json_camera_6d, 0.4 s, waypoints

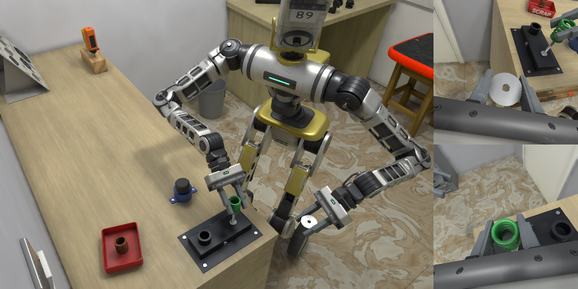R 60 188 1040, 37 92 -14, -88 30 -36, 37. L 249 231 1000, -79 58 21, -29 -64 71, 42. Base. Camera 961, 1 -74 -67
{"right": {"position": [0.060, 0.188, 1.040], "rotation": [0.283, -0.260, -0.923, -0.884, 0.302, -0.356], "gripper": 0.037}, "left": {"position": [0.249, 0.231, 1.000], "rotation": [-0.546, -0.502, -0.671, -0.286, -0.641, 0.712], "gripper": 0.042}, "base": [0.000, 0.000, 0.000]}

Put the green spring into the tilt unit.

{"right": {"position": [0.060, 0.226, 1.076], "rotation": [0.283, -0.259, -0.923, -0.884, 0.302, -0.356], "gripper": 0.027}, "left": {"position": [0.249, 0.231, 1.000], "rotation": [-0.546, -0.501, -0.671, -0.289, -0.640, 0.712], "gripper": 0.032}, "base": [0.000, 0.000, 0.000]}
